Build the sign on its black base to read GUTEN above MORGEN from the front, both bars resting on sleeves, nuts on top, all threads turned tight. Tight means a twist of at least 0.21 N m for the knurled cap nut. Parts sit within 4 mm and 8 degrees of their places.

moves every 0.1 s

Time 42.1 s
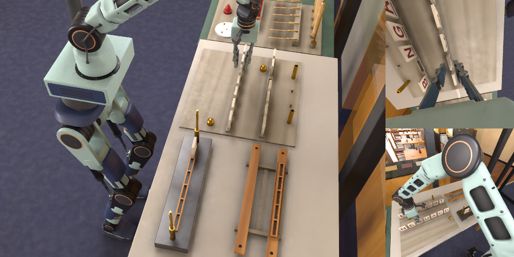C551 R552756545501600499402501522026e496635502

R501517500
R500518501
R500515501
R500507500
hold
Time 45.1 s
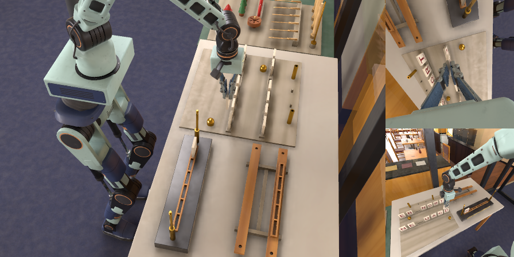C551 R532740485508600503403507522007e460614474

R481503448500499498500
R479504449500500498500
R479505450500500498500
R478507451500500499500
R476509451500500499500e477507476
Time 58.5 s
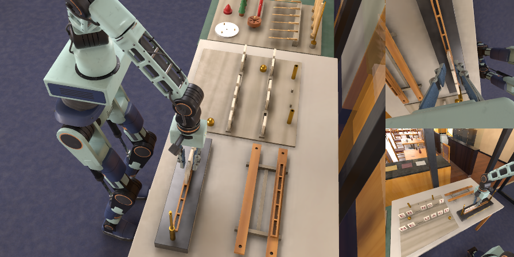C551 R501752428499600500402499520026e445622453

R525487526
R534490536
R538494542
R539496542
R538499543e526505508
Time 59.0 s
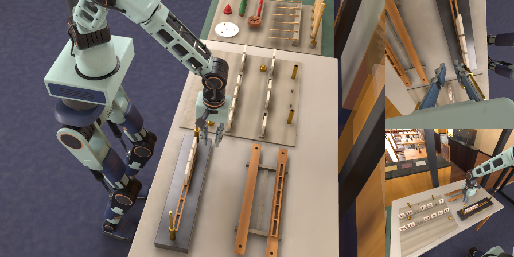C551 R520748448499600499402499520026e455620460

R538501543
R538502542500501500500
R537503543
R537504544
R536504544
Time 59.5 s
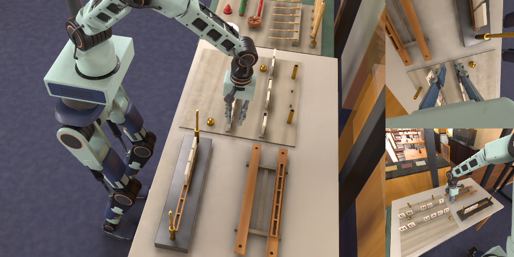C551 R541749471498600499402499521026e472625466

R536503544
R536503544
R536503544500501499500
R535503544
R536504544
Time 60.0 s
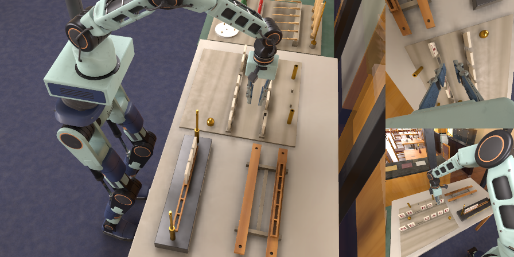C551 R561751495499600499402499522026e488633477

R536507541
R532512534
R525515525
R514510513
R505503504
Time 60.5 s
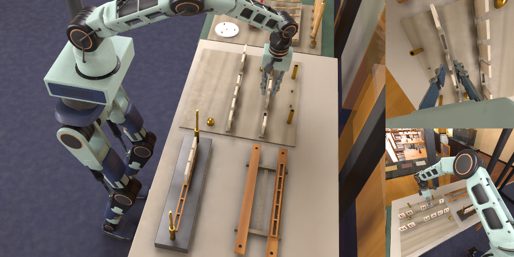C551 R574756508499600499402499522026e501645487

hold
hold
R500508500e500504495
R500515499500500499500
R500519499
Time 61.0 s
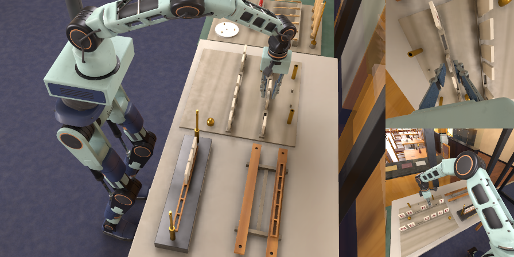C551 R574760508500600499402500522026e501647486

R500517500
R500511500
hold
hold
hold
R500500500500500500474
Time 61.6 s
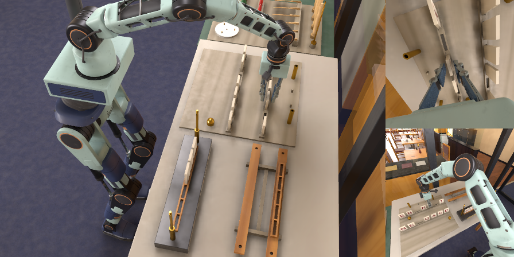C551 R574764508500600499402501522026e502649486

hold
hold
hold
hold
hold
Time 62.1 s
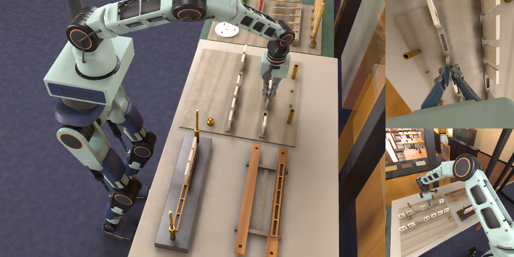C551 R574764508500600499402501522007e502649486

R499495500
R499488499
R493486492
R484490481501500500500
R476494470
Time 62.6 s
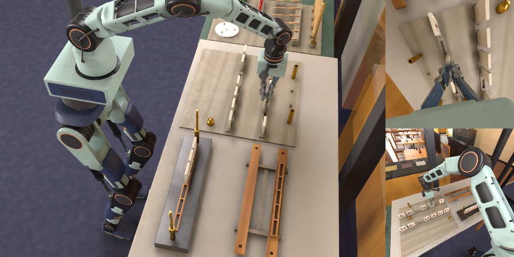C551 R569759503501600499402501522007e499644483

R469495461501500499500
R465496456
R464495454501500498500
R466495454501500498500
R467495455501499499500
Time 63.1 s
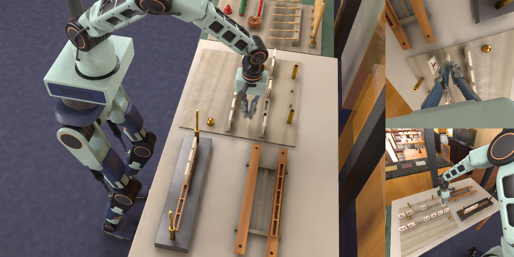C551 R550757479505600501402504521007e482632470

R468495454501499499500
R469494453501500498500
R468494452500500498500
R468494452500500499500
R470494453501500499500
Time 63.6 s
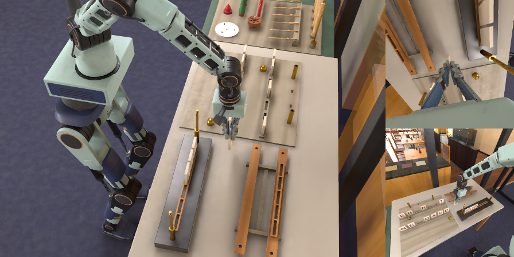C551 R533754454508600502402507521007e464626458

R471493453501500498500
R469493452501499498500e463500479
R470493453501499498500
R470494453501500498500
R468496453501500498500
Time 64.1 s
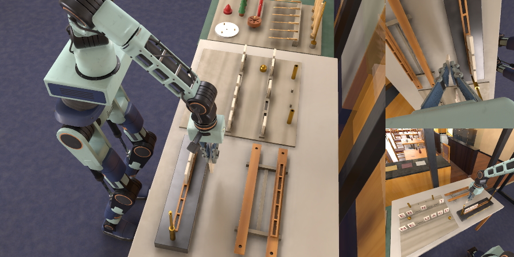C551 R516750428512599505403510520007e445626448

R465499456500500498500
R462502459500500498500
R461507469
R463513483
R474513495
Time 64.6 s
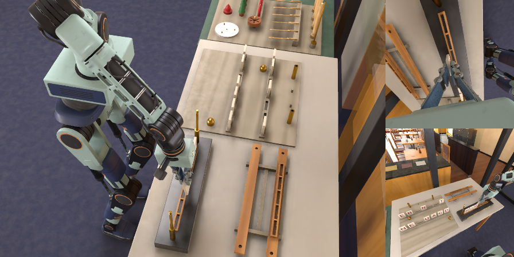C551 R496754413514599506403513520007e429628442

R488506499
hold
hold
hold
R501503500
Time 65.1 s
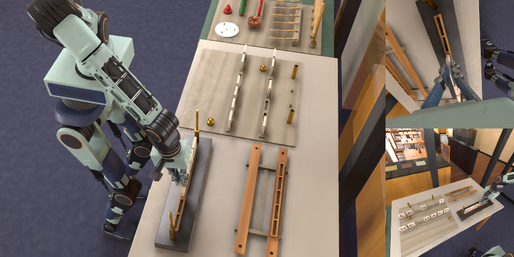C551 R494755413514599505403512520007e428628443

R501506500
R500505499
R498502499
R498502499
R498502499
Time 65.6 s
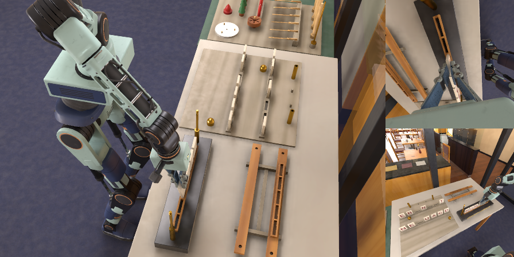C551 R494756412514599505403513520007e428629442

R501502499500500502500
R502502500498500505500
R504504501497500507500
R505505501496500509500
R505504501496500508500
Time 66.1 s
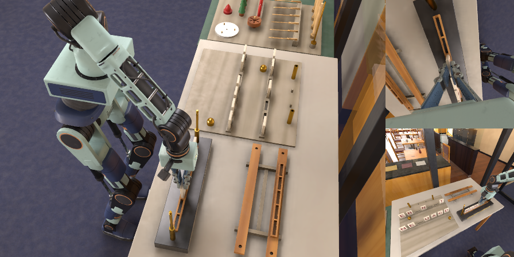C551 R496758413502600501402502520007e437629443

R504503501497500506500
hold
R500501500
R500501500
hold
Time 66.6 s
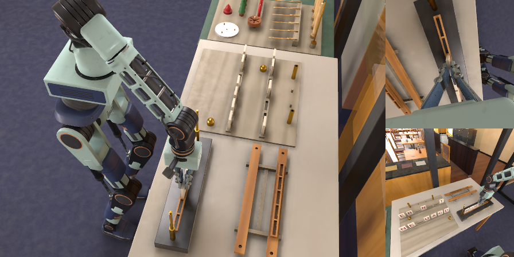C551 R497759413499600500402499520007e441629444

R500501500500500500519
hold
hold
hold
hold
hold
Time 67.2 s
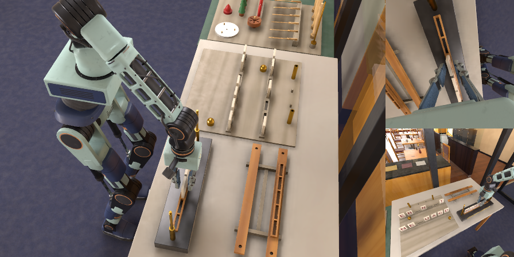C551 R496759413499600500402499520026e441629444

R500491501
R501482502
R506478508
R513481518
R522485530
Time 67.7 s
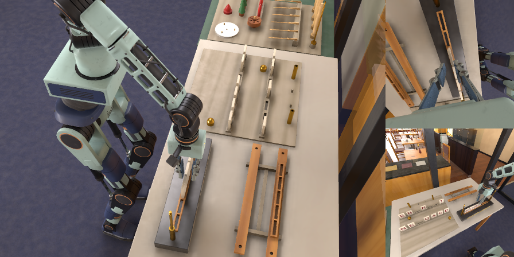C551 R501750418499600499402499520026e441625448

R526489540
R527493546
R527495548
R526497550e518496514
R525498550
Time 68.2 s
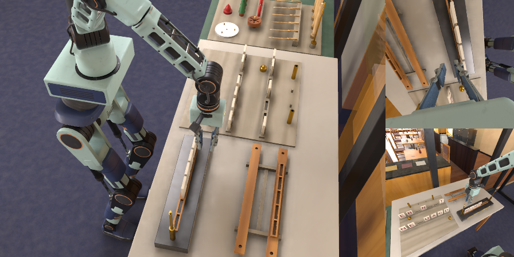C551 R515747444499600499402499520026e451620458

R524500551
R524500551
R523501551
R522502552501501500500
R520502552
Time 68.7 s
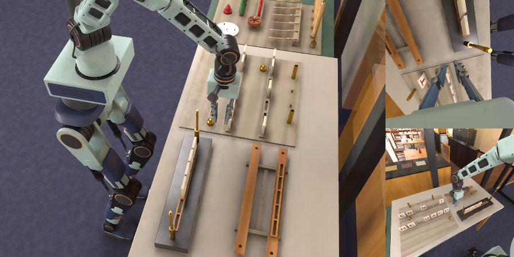C551 R528747471499600499402499521026e463619467

R520503553
R519503554
R519503554
R519503554e523507519
R517504553e523509519
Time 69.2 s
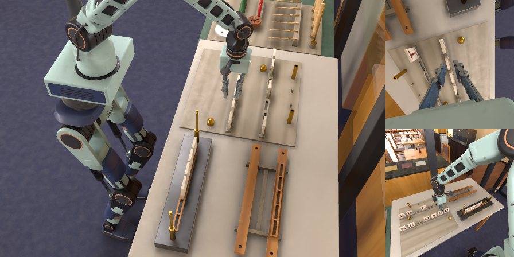C551 R539749500500600499402500521026e476622478

R516503553e522509522
R515502555500500499500e522509525
R515502555e521510526
R514502554e520512527
R513502554e519513527
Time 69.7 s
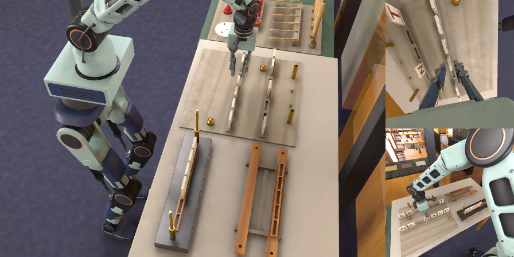C551 R547750527500600499402500521026e488627491

R513501555
R512504555500501500500
R512508553
R511513546
R509514534
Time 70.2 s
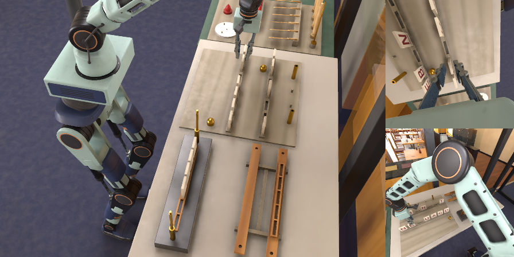C551 R554753555500600498402500522026e498637508

R505510519
R502503506
hold
hold
hold
hold
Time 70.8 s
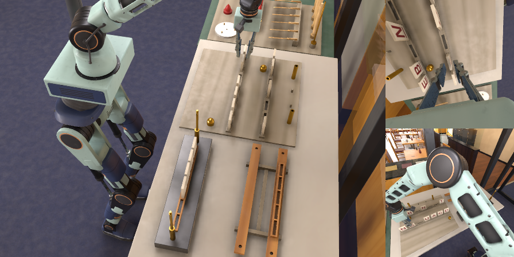C551 R555756560500600499402501522026e500640512

R500508499
R501516500
R501520500
R500518500
R499510500
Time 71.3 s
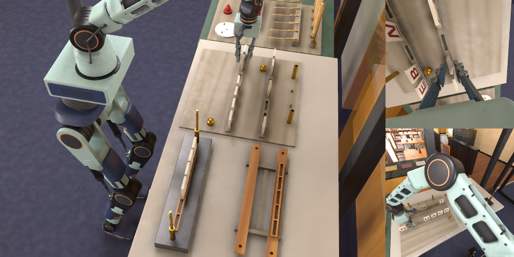C551 R556762560500600499402500522026e502644512

hold
R500500500
hold
R500500500500499500474
R500500500
hold
